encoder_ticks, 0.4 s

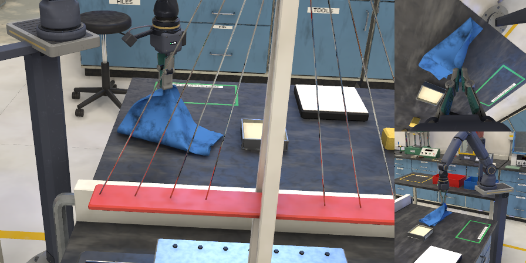R joints 8 29 21 115 -17 38 -54, 480 63 953, 0 0 -100, -98 20 0, 4. Camera 1433 -734 1467, -64 61 -46, 68 74 3
2134,2382,2289,3361,1859,2483,1434,4

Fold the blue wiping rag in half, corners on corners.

2173,2384,2292,3395,1841,2449,1374,0
